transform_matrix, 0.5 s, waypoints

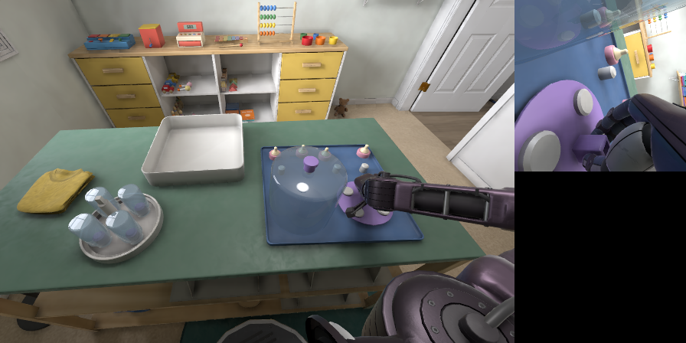R 324 -483 39, -14 -48 -87, 96 -28 0, 16, tips 14 27 103, 18 56 105, 3 56 105, -11 51 102, -23 52 92. Base. Head -24 47. Camera 123 -35 544, 62 -27 -73, -40 -92 0
matrix: 0.248 0.959 -0.140 0.324 0.832 -0.285 -0.477 -0.483 -0.497 0.002 -0.868 0.039; gripper: 0.016; thumb: 0.014 0.027 0.103; index: 0.018 0.056 0.105; middle: 0.003 0.056 0.105; ring: -0.011 0.051 0.102; little: -0.023 0.052 0.092
base: 0.000 0.000 0.000
head: -0.413 0.822

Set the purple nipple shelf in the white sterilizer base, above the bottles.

matrix: 0.176 0.979 -0.099 0.338 0.851 -0.202 -0.485 -0.489 -0.495 0.001 -0.869 0.127; gripper: 0.001; thumb: 0.016 0.051 0.093; index: 0.017 0.039 0.099; middle: 0.004 0.046 0.101
